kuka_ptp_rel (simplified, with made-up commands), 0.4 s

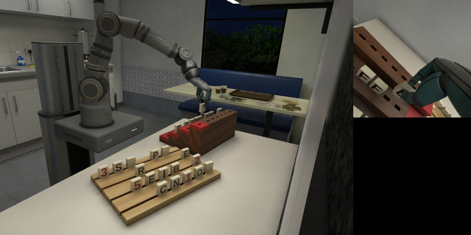R joints -35 10 1 107 -40 42 71, 467 216 1024, 1 0 -100, 99 -16 1, 3, tips 13 28 104, 13 49 105, 5 38 53. Torso joints 550. Base. Camera 842 -627 1274, -48 81 -32, 85 52 4

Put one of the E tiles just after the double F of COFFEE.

PTP_REL {A1 -0.71, A2 2.64, A3 -0.86, A4 2.48, A5 -3.89, A6 -3.93, A7 5.14}
GRIP(0.0)
